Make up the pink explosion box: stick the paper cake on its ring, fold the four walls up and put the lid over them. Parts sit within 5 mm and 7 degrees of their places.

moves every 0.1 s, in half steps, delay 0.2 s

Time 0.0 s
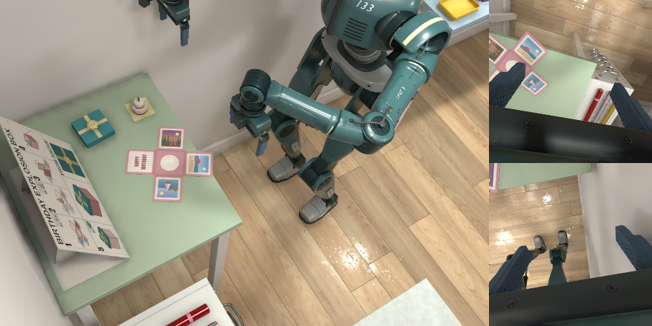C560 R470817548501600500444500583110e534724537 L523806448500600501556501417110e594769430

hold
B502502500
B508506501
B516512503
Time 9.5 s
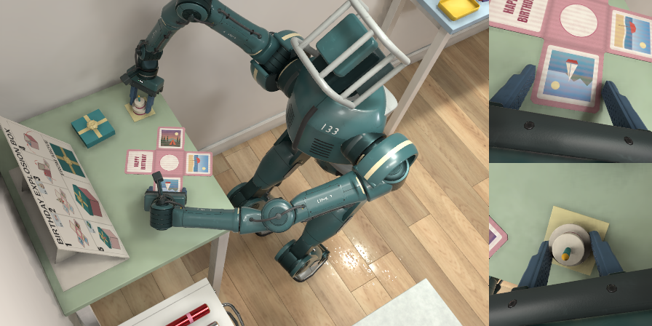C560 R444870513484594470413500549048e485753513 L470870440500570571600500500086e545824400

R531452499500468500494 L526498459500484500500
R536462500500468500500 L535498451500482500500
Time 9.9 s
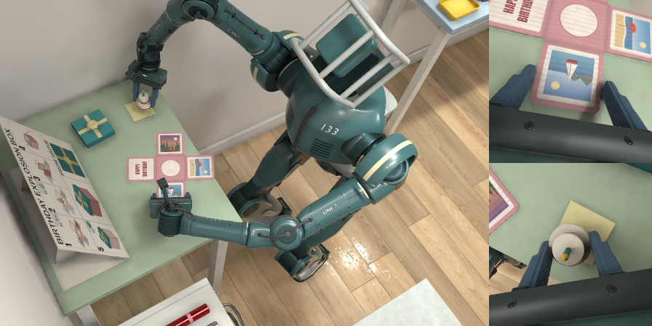C560 R450862513490594467404500528048e491747511 L475870432492571570599500510086e554829385

R556486502502468499500 L539498446502482499500
R560492504502466499500 L536500446500482500500
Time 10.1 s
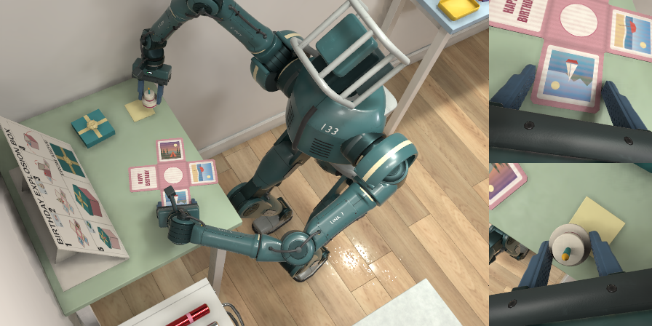C560 R455859513494594466401500516048e494744512 L479870426487571569598500518086e561832377

R562496503500468500500 L536500446500480500500
R562496503500468500500 L538500444500480500500
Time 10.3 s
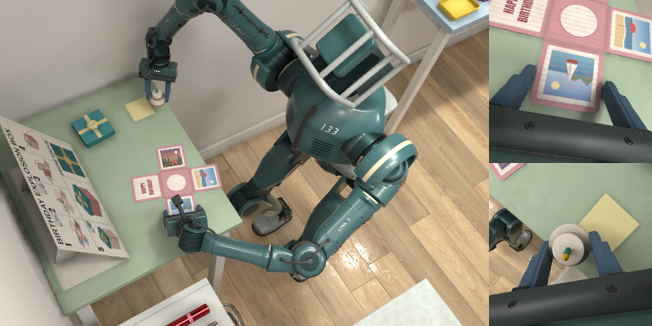C560 R462858514499594466400500503048e497742513 L483870420482571568597500525086e567833371

R557496503500470500500 L538500444500480500500
R546498501502476499500 L538500444500482500500
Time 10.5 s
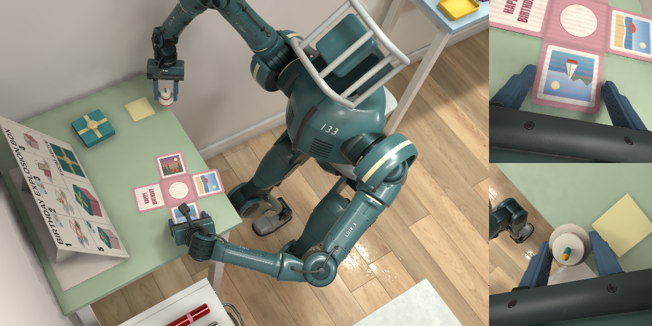C560 R470858514504594466401500488048e499740514 L488870413475571566594500535086e575834366

R524500501 L538500444502482499500
R507500500500496500500 L536500446502482499500
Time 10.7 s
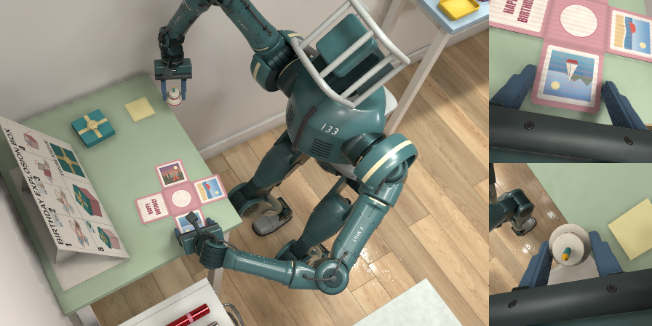C560 R475857514506594467402500481048e501739515 L492870407471571564591500541086e581834362

L532502453500484500500
L524502463500488500500
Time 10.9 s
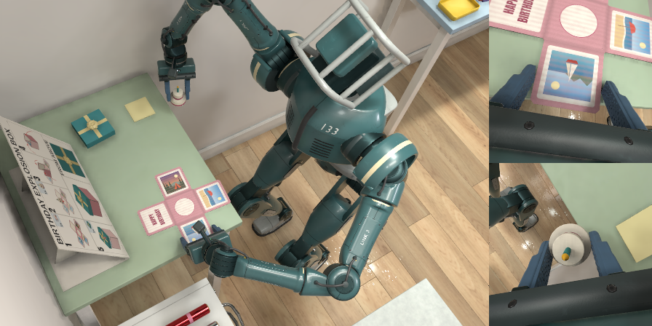C560 R475857514507594467402500480048e501738515 L495870402468571563589500546086e588834359

L513500480
L504500495500498500500
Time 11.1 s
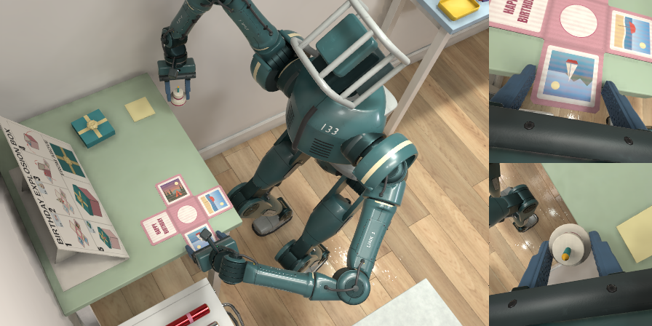C560 R475857514507594466402500480048e501738515 L498870398464571561586500550086e593834357

R500500500
L500500500
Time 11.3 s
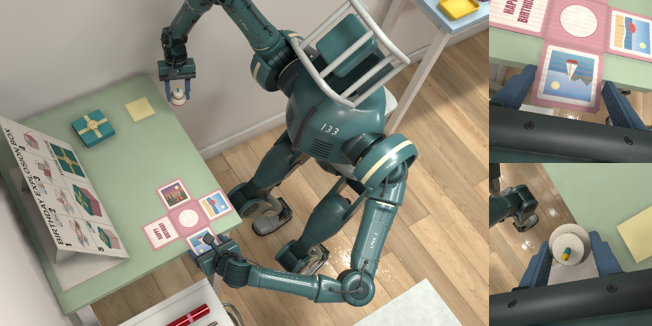C560 R475857514507594466402500480048e501738515 L499870397464571561586500551086e594834357

hold
L496500505 B500501501
L493500514500502500500 B501503504
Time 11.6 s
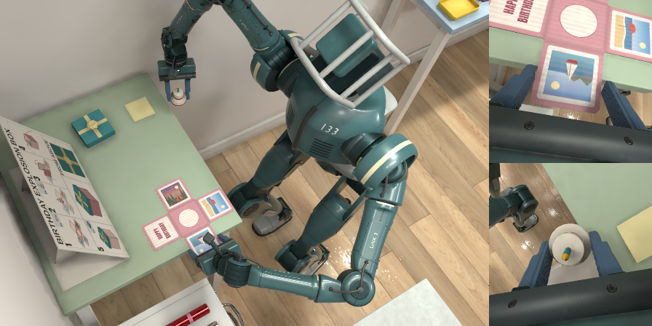C560 R475857514507594466402500480048e501738515 L499870397464571561586500551086e594834357

L491500523 B503505507
L489500526500504500500 B504507510
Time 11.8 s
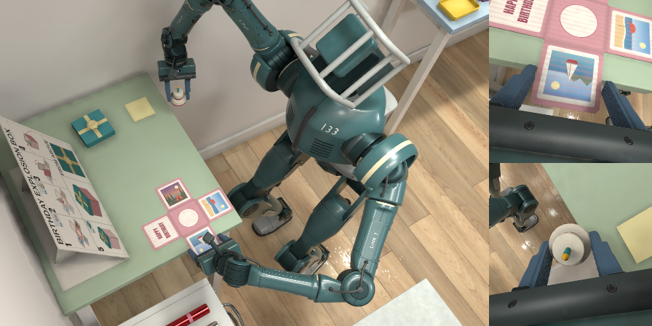C560 R475857513507594466402500480048e501738514 L499870398464571561586500551086e593834357

L484500534500506500500 B505508512
L482500542500506500500 B506510514
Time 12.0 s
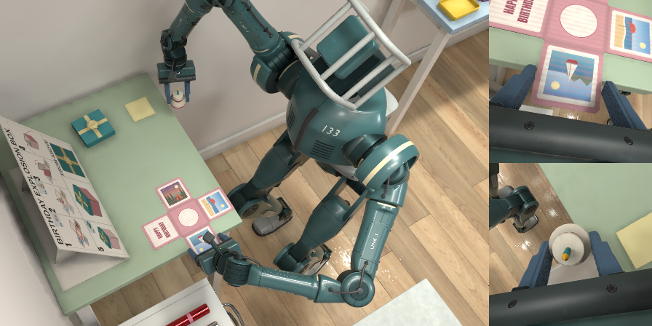C560 R475857510507594467402500479048e501738511 L499870398464571561586500551086e594834356

L481500548500506500500 B507511515
L478500550500506500500 B508513517
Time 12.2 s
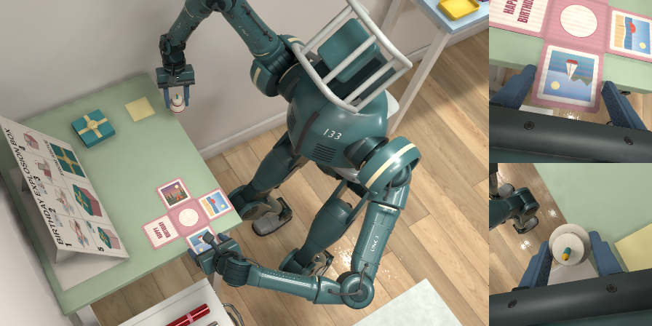C560 R474857504508594467403500476048e500738507 L498870398464571561586500551086e593835355

L477500553500506500500 B508513518
L477500553500508500500 B508513518
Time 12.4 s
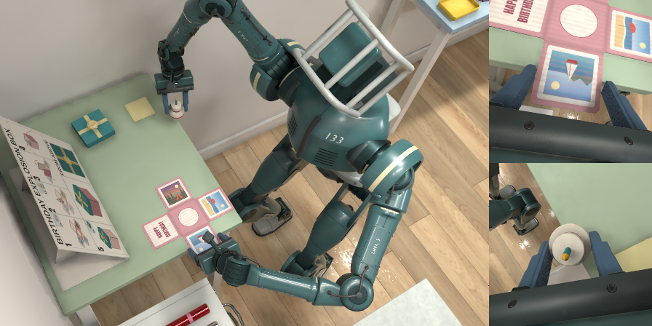C560 R474857499509594467403500474048e500738501 L498870398464571561586500551086e593835353

L478500555500508500500 B507513518
L479500552500506500500 B507513518
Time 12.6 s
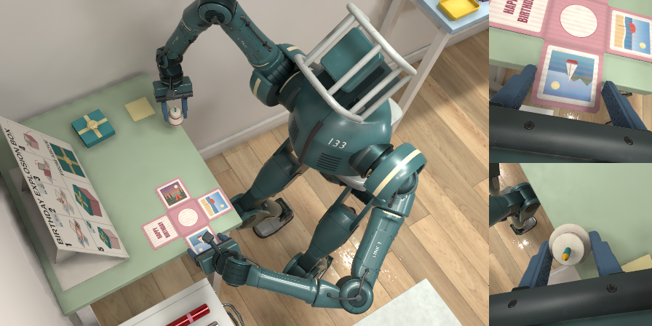C560 R474857492510594467404500471048e500738495 L498870398464571561586500551086e592835352

L479500549501506502500 B507512517
L481500544501506502500 B507511515
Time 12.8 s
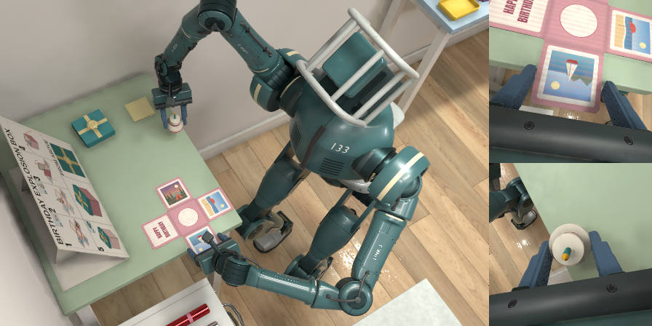C560 R474857484511594468405500468048e500738490 L499870398464571561586500551086e592836351

L483500540500506500500 B506510513
L486498533 B505508511
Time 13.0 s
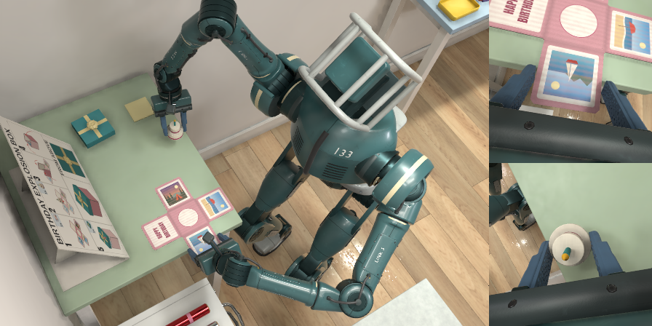C560 R474857479511594468406500466048e500738485 L498870398464570561586500551086e592836350

L489498524500502500500 B503506508
L494500516500502500500 B502504506
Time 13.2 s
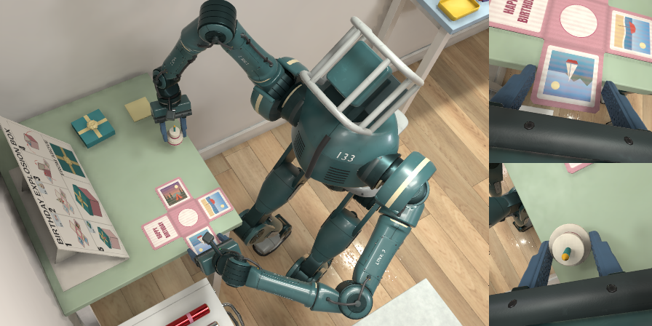C560 R474857476512594468406500465048e500738481 L498870397464571561586500551086e592836349

L497500509
L498500504 B501501501
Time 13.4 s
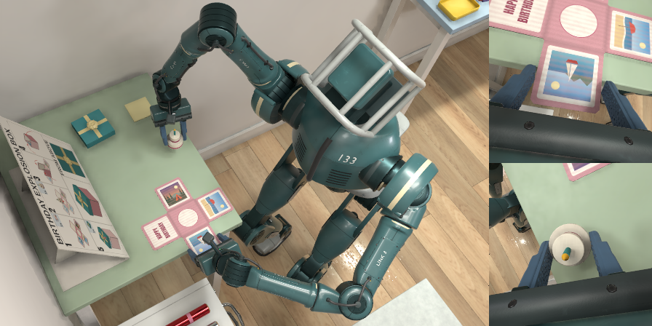C560 R475857474512594468407500464048e500738479 L499870397464571561586500551086e592836349

L498500508500502500500 B502502502
L496500517 B503504506
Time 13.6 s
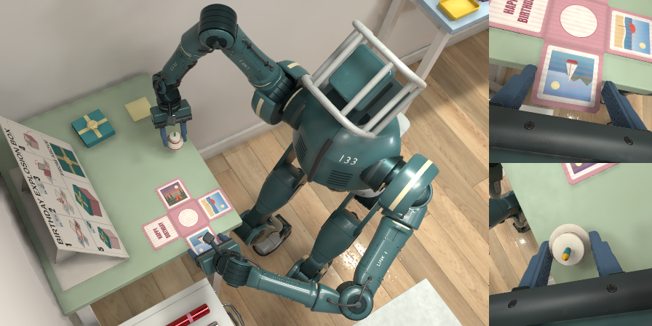C560 R475857473512594468407500464048e500738479 L498870398464571561586500551086e592836349

L492500524500504500500 B504505509
L490500533500504500500 B506507511
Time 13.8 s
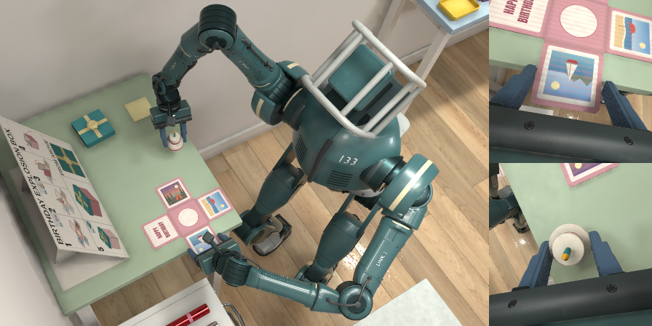C560 R475857471513594468407500463048e500738477 L499870397464571561586500551086e592836349

L487500539500506500500 B507509512
L485500543500506500500 B508510514
